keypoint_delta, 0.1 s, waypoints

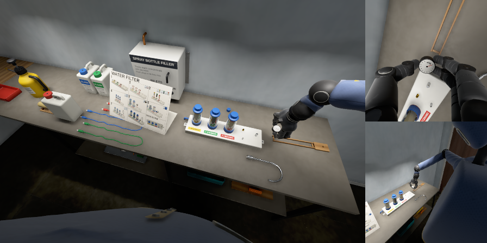R 518 723 502, 14 94 31, 8 30 -95, 30, tips 0 -27 176, 15 26 178, -15 26 178. Base. Camera 831, 0 80 61, 100 1 0

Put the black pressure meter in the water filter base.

R446488516479511473497497503t500510497i500491497m500492498 B500500500
